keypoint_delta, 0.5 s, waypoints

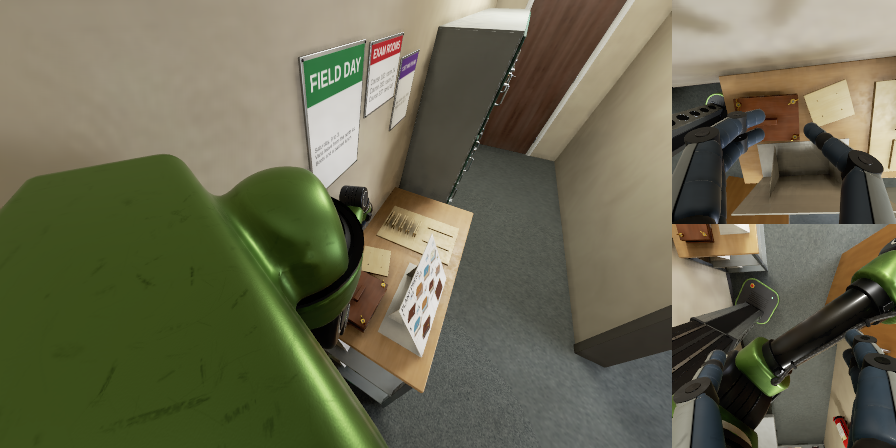R 285 201 -223, 1 100 0, 87 -1 -49, 126, tips 0 -75 146, 12 74 147, -12 74 147. L 77 671 603, -12 99 3, 68 6 73, 42, tips 0 31 146, 12 -29 147, -12 -29 147. Base. Head 66 46. Camera 1827, 0 72 70, 100 0 0

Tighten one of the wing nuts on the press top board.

R500499500 L503528499498501487501500514t500494499i500505500m500505500 B500500500
